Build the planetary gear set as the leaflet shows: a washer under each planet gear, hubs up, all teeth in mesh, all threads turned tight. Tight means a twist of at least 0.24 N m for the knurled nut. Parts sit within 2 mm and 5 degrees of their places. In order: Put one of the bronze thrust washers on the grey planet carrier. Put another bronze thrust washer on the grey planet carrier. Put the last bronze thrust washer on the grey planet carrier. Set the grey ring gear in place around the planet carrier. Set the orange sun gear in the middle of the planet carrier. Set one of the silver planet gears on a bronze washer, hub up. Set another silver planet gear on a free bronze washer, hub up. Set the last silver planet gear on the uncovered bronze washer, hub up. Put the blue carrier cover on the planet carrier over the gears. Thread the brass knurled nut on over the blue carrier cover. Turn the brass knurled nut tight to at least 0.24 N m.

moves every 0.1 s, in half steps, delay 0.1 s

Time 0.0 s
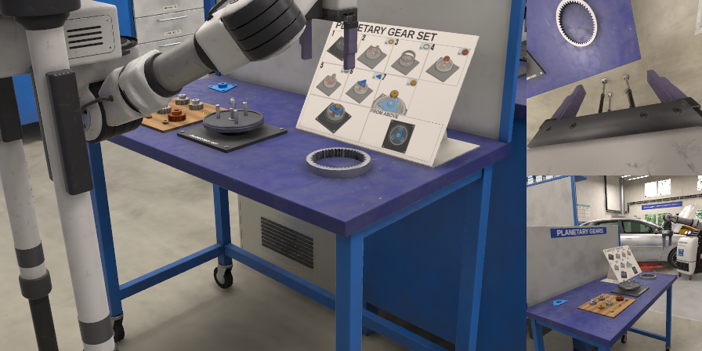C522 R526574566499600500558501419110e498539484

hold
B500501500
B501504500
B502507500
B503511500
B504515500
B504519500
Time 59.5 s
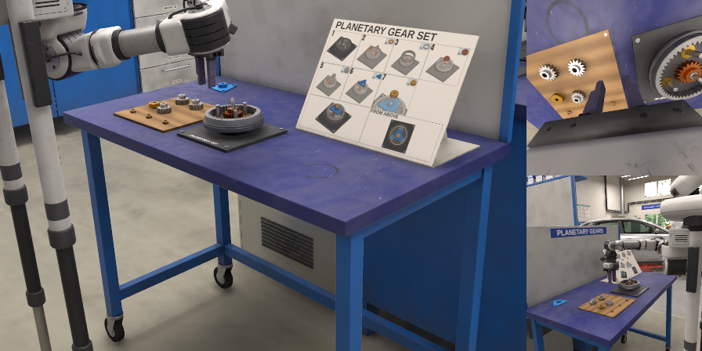C522 R455617708499600499565500424035e467564619

R456524584
R472532557502498499500
R487536528
R496526507
hold
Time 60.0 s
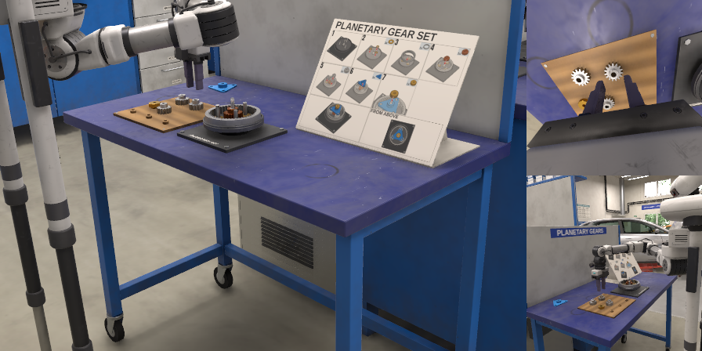C522 R446624725500600500565500424035e471565639

hold
hold
hold
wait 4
R500514500
R502528499
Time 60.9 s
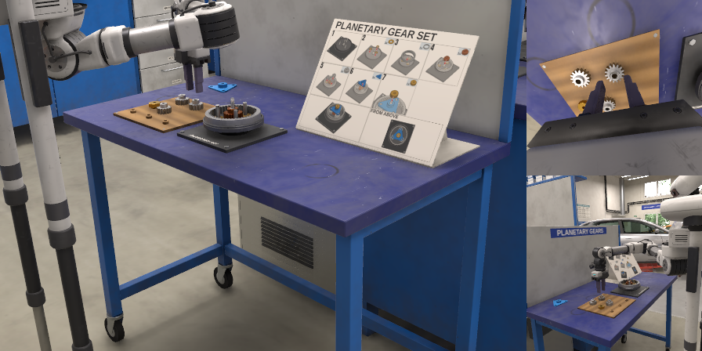C522 R446626725500600500565500424035e471566639

R500534498
R500530500
R500524500
R500518500
hold
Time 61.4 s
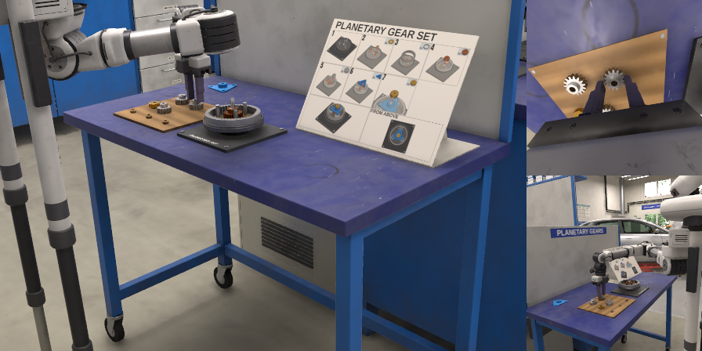C522 R446632725500600500565500424035e471569639

hold
hold
R500500500500502500474
hold
hold
hold
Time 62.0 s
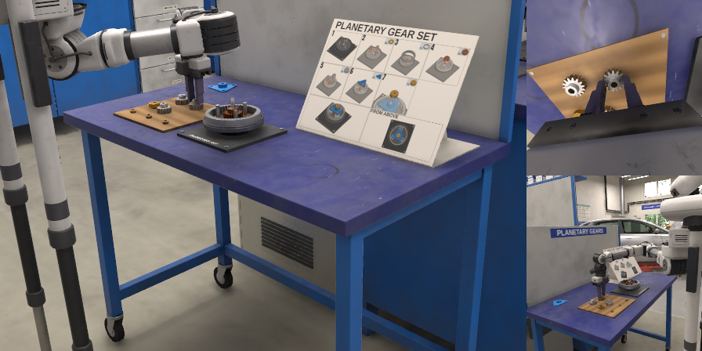C522 R446634725500600500565500424024e471570639

hold
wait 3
R500480500
R500454500
R503424497
R509410490
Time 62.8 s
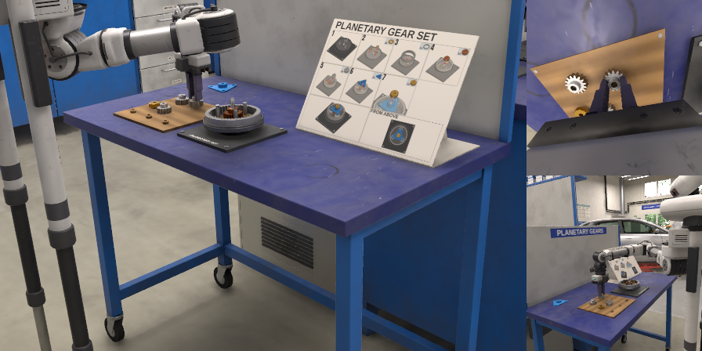C522 R446630725500600500565500424020e471568638

R524412469500496500500
R540428446498494500500
R554454426498492500500
R563478416500492500500
R566492411500492502500
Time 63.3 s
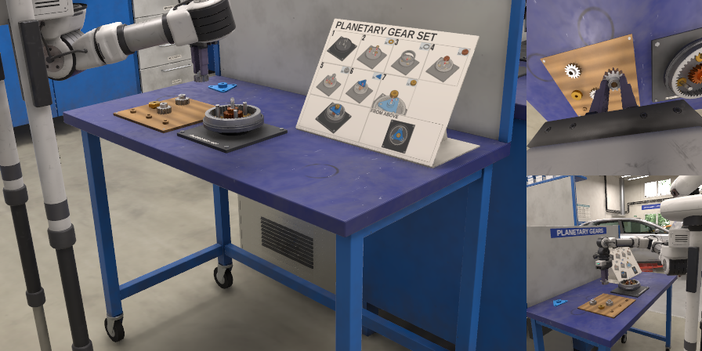C522 R454611715500600500567500426020e468560627

R566494411500492502500
R566494413498492500500
R566492413499494498500
R564492412498494500500
R561496414500492500500
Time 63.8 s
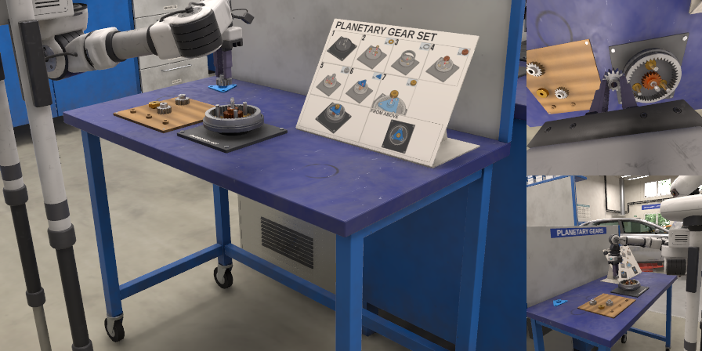C522 R471609693500600500572500431020e462564604

R552508428
R539522448498496500500
R521534472
R509536490
R502524499
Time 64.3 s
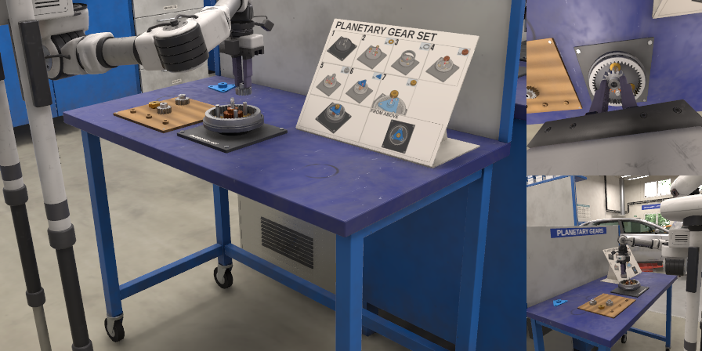C522 R482612677499600500575500434020e456569593

hold
hold
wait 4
R498502500500498500500
R498506500
R498510500500498500500
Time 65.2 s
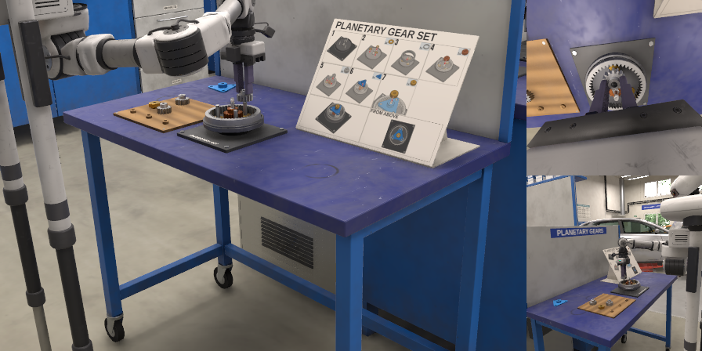C522 R483616677500600500576500435020e456570592

R500512500
R500512500
R500512500
R500512500
R500512500
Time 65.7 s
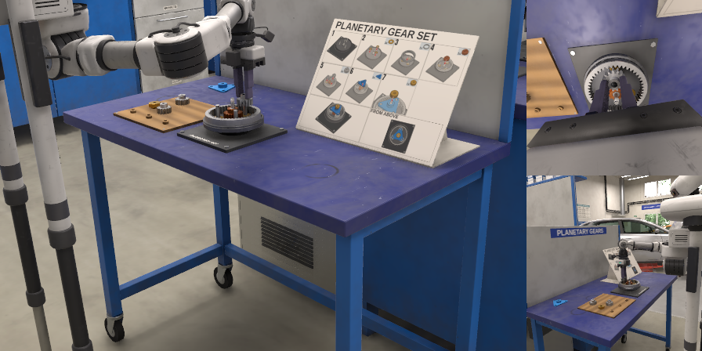C522 R483619677500600500576500435020e456572592

R500510500
R500510500
R500512500
R500512500
R500512500
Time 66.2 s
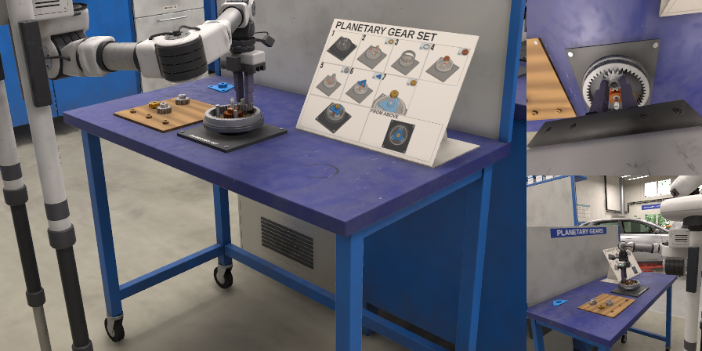C522 R483622677500600500576500435020e456573592

R500510500
R500510500
R500510500
R500510500
hold
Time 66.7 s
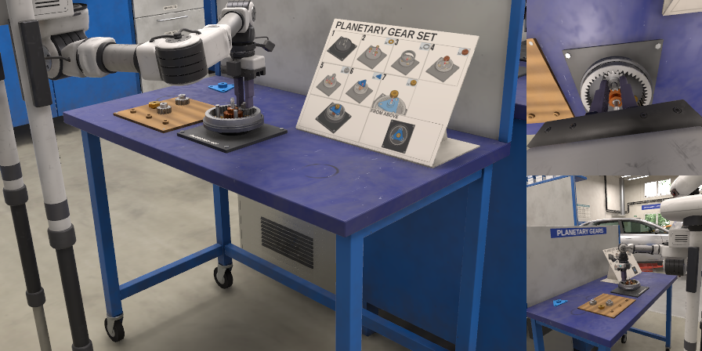C522 R483625677500600500576500435020e456575592

hold
R500502500
R500502500500500500510
R500500500500500500507
hold
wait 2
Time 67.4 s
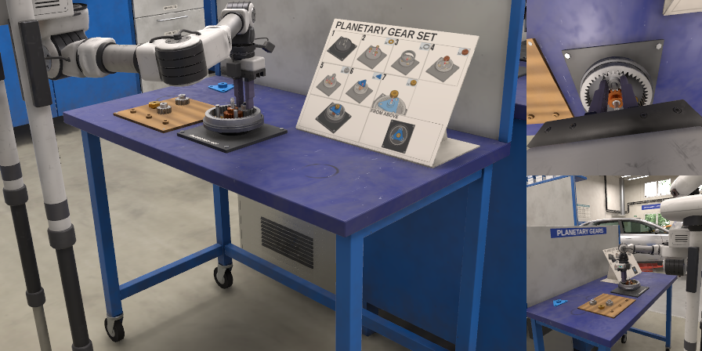C522 R483625677500600500576500435029e456575592

hold
hold
hold
R500480500
R498456501500500500507
R483436510
